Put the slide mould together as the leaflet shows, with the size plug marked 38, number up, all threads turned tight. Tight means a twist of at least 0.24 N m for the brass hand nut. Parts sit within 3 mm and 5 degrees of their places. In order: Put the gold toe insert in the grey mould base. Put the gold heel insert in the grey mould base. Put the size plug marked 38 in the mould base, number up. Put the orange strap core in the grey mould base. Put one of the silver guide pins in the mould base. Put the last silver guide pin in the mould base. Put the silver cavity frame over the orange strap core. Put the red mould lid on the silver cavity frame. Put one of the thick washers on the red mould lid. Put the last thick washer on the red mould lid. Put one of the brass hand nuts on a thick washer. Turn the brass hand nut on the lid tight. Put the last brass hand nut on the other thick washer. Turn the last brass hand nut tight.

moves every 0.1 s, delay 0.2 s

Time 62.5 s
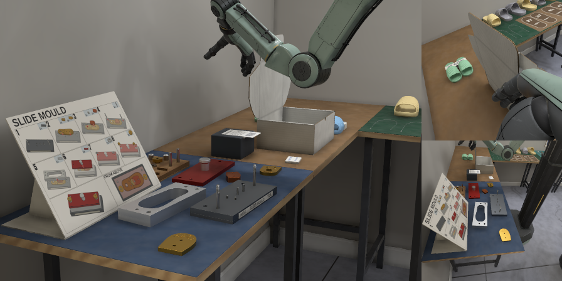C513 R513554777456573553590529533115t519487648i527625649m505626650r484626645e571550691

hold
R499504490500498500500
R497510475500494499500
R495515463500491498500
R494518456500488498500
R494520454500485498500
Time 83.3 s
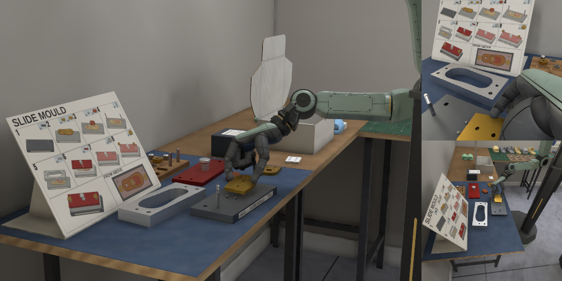C513 R523615641481581445405499532027t519526648i519590650m508554576r487551567e648562654

R501501500501500500500
R501502500502500499500
R501503499502500499500
R501503499502500500500
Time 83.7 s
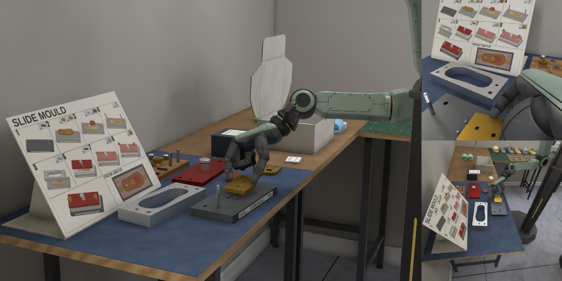C513 R523615641481582446405499532027t519526648i519590650m508554576r487551567e648562655

R501503499503501500500
R501503499503501499500
R501503499
hold
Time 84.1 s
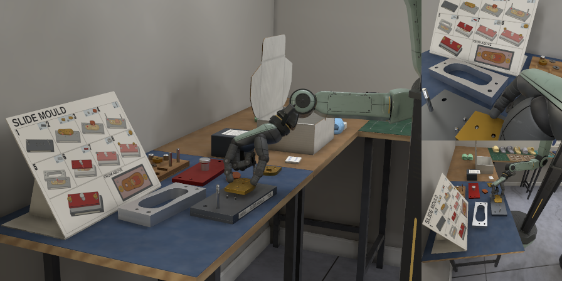C513 R523616641483586451405499532027t519526648i519590650m508554576r487552567e648562656

hold
hold
R501502499501500500500
R501503498504500499500
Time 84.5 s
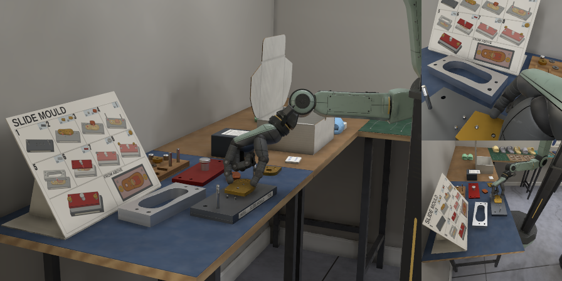C513 R523616641483586452405499532027t519526648i519590650m508554576r487552567e648562656

R501504498505500499500
R501503499504500499500
R500502499503501499500
R500501499
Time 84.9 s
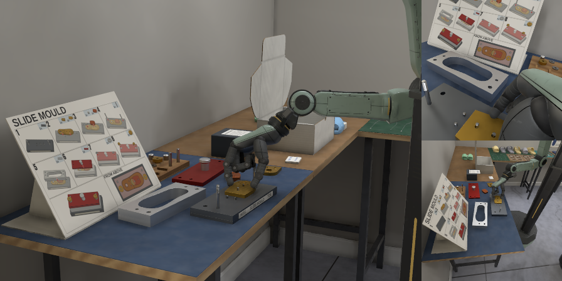C513 R523618641485590458405499531026t519526648i519590650m508554576r487551568e647563657

hold
hold
R500501500t502519496i503480496m500500501
Rt501508498i501490498m500499505r500499505
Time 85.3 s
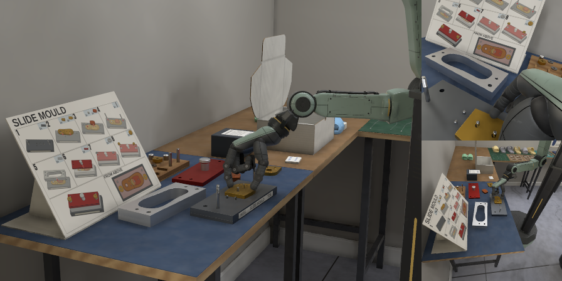C513 R523619640485591460405499532026t519526648i519590650m508554576r487551568e647563657

Rt500496500i500501500m500500507r500497508
Rt500491501i500505500m500498510r500497509
Rt500490501m500499509r500499507
Rm500500506
Rt500498500
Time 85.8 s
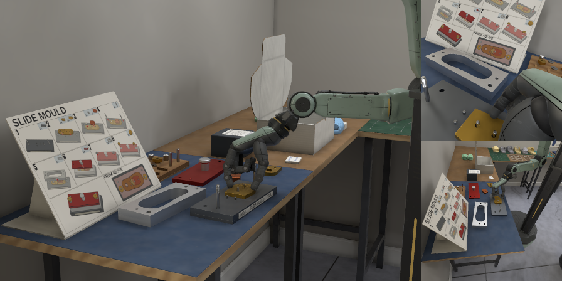C513 R523619640485590460405499532030t519523648i520591650m508553584r487548576e647563657

hold
hold
Rt500501500
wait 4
R500493501
R500481501500499501500
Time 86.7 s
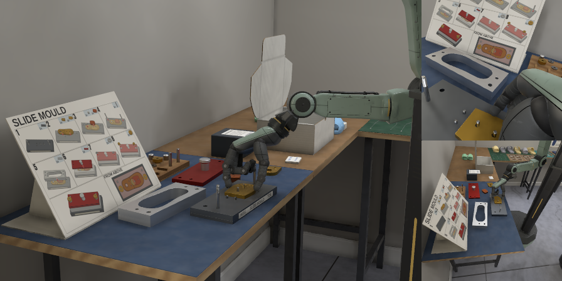C513 R523619640486590460405499532037t519517649i520595650m508553590r487548580e647563657

R499470509499499503500
R496465522498500506500
R494469534497500507500
R494481540497500506500
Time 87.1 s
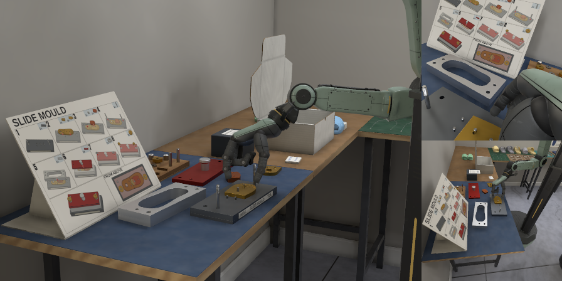C513 R522609643483590459405496531037t519517649i520595650m508553590r487548580e648562655

R495489544498500505500
R500494545498499503500
R506495546498499501500
R511497547498500500500
